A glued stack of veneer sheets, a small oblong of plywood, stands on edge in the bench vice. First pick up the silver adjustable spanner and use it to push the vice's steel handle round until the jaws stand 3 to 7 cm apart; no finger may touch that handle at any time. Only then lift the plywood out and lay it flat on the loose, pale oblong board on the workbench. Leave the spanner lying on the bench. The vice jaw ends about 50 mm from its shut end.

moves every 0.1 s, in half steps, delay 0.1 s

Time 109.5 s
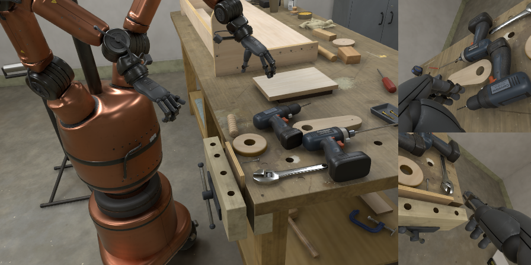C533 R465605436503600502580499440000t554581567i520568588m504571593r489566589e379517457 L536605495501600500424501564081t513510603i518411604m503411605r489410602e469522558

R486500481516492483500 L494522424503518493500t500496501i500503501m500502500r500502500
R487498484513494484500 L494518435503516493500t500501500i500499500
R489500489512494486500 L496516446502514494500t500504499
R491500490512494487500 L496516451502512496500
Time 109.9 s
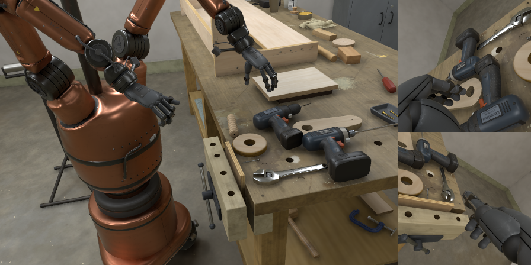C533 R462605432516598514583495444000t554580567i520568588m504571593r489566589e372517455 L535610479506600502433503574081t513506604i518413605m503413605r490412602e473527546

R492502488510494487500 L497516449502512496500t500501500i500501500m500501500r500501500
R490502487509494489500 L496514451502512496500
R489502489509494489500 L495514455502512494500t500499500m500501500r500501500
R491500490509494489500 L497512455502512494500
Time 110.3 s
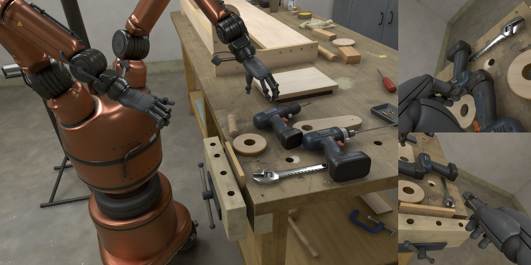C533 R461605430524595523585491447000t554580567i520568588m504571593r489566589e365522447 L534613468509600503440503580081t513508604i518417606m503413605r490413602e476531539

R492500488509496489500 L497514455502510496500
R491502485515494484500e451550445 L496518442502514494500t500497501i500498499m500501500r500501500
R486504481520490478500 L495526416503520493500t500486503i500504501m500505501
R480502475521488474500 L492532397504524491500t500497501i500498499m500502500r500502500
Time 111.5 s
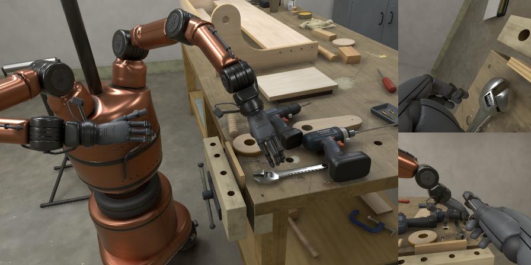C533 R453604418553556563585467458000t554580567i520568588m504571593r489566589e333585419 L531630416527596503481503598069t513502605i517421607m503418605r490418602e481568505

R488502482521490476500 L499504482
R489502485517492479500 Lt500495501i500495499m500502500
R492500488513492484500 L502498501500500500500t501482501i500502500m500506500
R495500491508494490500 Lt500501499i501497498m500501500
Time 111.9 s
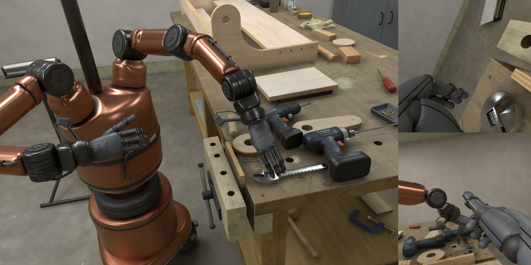C533 R449604414557534575580457459000t554580567i520568588m504571593r489566589e335609420 L530631410529596502485503599068t513500605i517419607m503419605r490418602e479576500

Li501498499m500498500
L499498502i500498499
R499500502500500500500
hold
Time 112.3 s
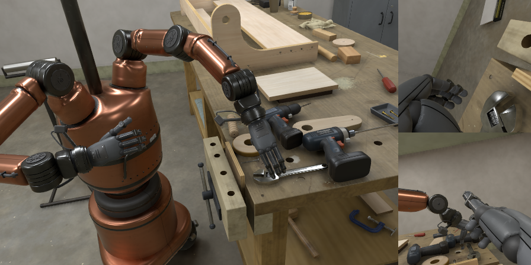C533 R449604413556531577580456459000t554580567i520568588m504571593r489566589e335610420 L531631410529596502485503599070t513501604i518418606m503419605r490418602e479576500

L500504500
L497510501498500504500
L497516503t500499501i500501500m500501500r500501500
L497520503500500504500
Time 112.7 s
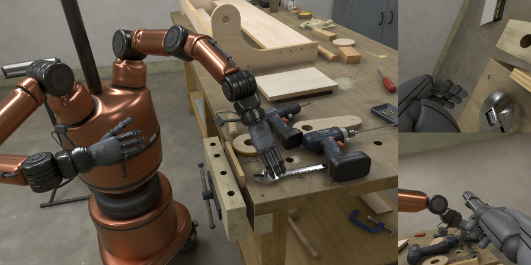C533 R449604413556530577580456459000t554580567i520568588m504571593r489566589e335610420 L530632410528596501485503599071t512503604i517419606m503419605r490418602e479577501

L497524503500502504500t500499500
R500498500 L497526503498502504500
L497524503498500504500
L497518501
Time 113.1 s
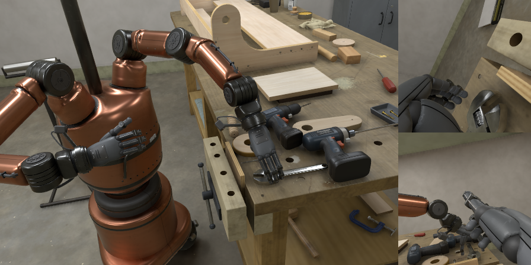C533 R449604413556531577580456459000t554580567i520568588m504571593r489566589e335610420 L530637411526597501486503599069t512501605i517420606m503420605r490419602e480579501

L500514500
L500512500
L499508502
hold
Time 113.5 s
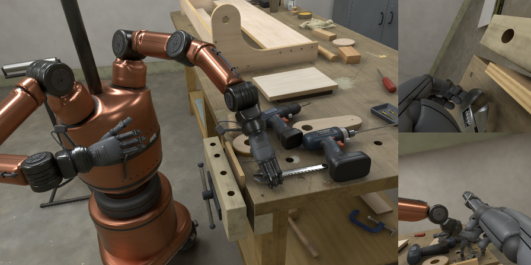C533 R449604413556531577580456459000t554580567i520568588m504571593r489566589e335610420 L529641411524597500485503599069t512502604i517420606m503420605r490419602e480581501

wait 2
L500502500t501501500
Lt501495500i500503500m500505500r500505500
hold
Lt501494500i500503500m500505500r500505500
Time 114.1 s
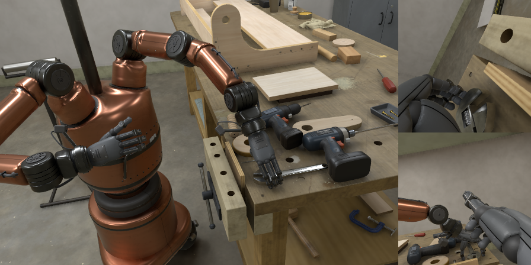C533 R449604413556531577580456459000t554580567i520568588m504571593r489566589e335610420 L529641411524597501485503599066t512501604i517422606m504422605r490421602e480581501

Lt501493501i500503500m500505500r500505500
Li500503500m500505500r500505500
Li500503500m500505500r500505500
Lt500494500i500503500m500499500r500505500
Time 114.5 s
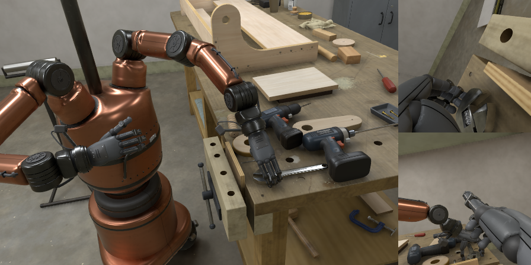C533 R449604413556531577580456459000t554580567i520568588m504571593r489566589e335610420 L529641411524597501485503599060t512499604i517425606m504428605r490428602e480581501

Li500503500m500499500r500505500
L500502500t501496500i500503500r500505500
Lt501495500i501503500r500505500
Lt501494500i501503500r500499500
L500502500i500504500r500498500
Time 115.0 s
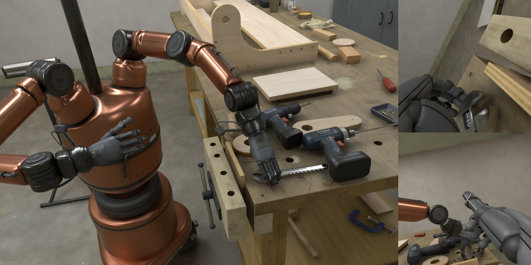C533 R449604413556531577580456459000t554580567i520568588m504571593r489566589e335610420 L529641411525597501485503599054t512495604i518429606m504427605r490434602e480581501

Lt501500500
Lt501498500i500500499m500501500r499500500
Lt502481498i500508499m500505499r500502500
Lt503465492i500517497m500510498r500505500
Lt505456486i499524496m500512498r501506499
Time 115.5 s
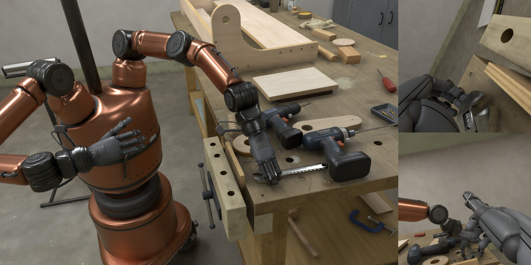C533 R449604413556531577580456459000t554580567i520568588m504571593r489566589e335610420 L529641411525597501485503599050t512492604i518430605m504429605r489432602e480581501

Li499525495r500507499
Lt505458484i499529493m500514497
Lt505458484i499530493m500515497
Lr501506499
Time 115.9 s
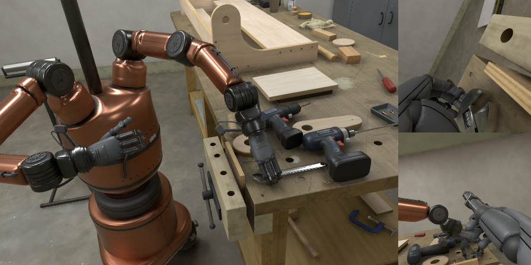C533 R449604413556531577580456459000t554580567i520568588m504571593r489566589e335610420 L529641411525597501486503599045t511488604i518430605m503432605r489435602e480581501

L498500499m501513497r501506499
L492492499500500506500
L484480498497500512500
L478466495495500517500
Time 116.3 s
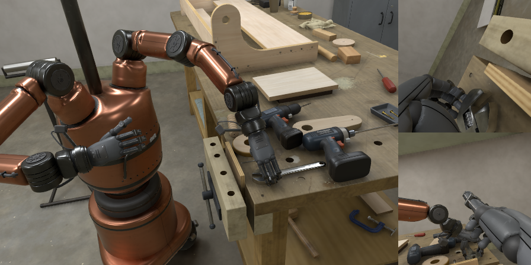C533 R449604413556531577580456459000t554580567i520568588m504571593r489566589e335610420 L529641411523597501486502599044t512488604i517431605m503432605r489436602e480581501

L474456496495500522500
L469450496497500524500
L464446494495500528500
L460444492494500532500
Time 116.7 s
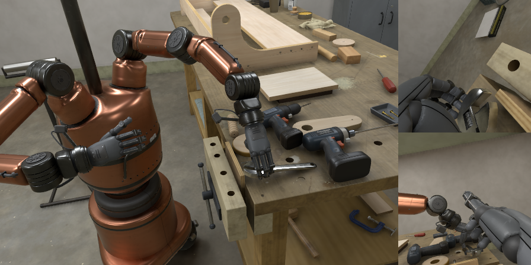C533 R449604413556531577580456459000t554580567i520568588m504571593r489566589e335610420 L521631409505600498485503599044t512488604i517431605m503432605r490437602e481578502

L459446494494500532500
L457446493494500532500
L457444495495500533500
L458444502496504531500
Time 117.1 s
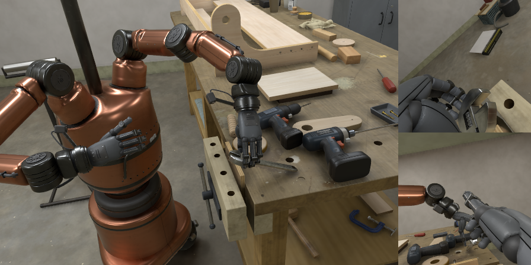C533 R449604413556531577580456459000t554580567i520568588m504571593r489566589e335610420 L513621408484598494484504599044t512488604i517431605m503432605r490438601e480577501

L461444512496510526500
L468444526496516520500
L470444535498522514500
L475448546499526508500
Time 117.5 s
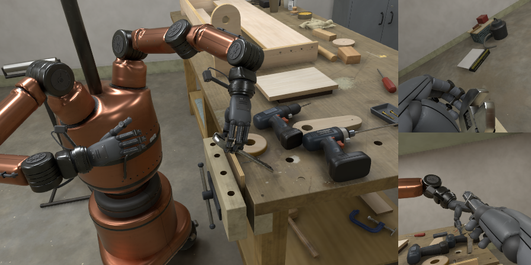C533 R449604413556530577580456459000t554580567i520568588m504571593r489566589e335610420 L504609410464593493491504599044t512488604i517431605m503432605r490438602e481573503

L476456555498532504500
L477464562499534502500
L477472562499534502500
L477482562501536503500
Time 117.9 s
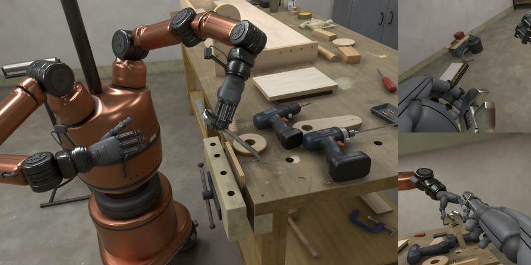C533 R449604413556530577580456459000t554580567i520568588m504571593r489566589e335610420 L498600422459591501513505599044t512488604i517431605m503432605r490438602e485566511

L476490564502536501500e521494534
L478494564500536500500e522496537
L478496564499536502500e517494533
L476496564501538503500
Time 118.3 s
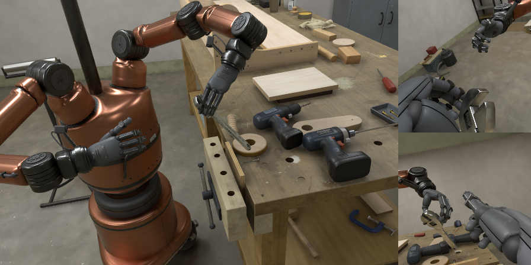C533 R449604413556530577580456459000t554580567i520568588m504571593r489566589e335610420 L494598436460591512539505592044t512488604i517431605m503432605r490438602e490564519

R501500503 L474494563501538503500
R513500516500496500500 L474496563499536502500
R526500532500490500500 L475496566499536502500
R539502548500484500500 L475496566502536501500
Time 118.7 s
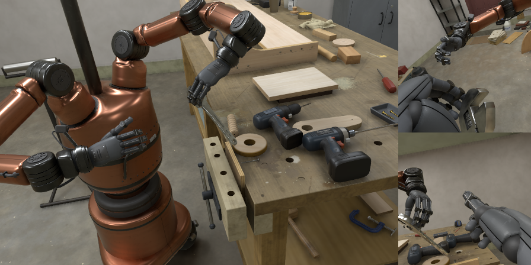C533 R450604414555530578580456460000t554580567i520568588m504571593r489566589e336610420 L489597450464590523563506578044t512488604i517431605m503432605r490438602e493562526

R548504558500480500500 L476496564502536501500
R555504568500478500500 L474496563501536503500
R560502574500476500500 L474496563501536503500
R563502578500476500500e578510484 L478496558502534501500
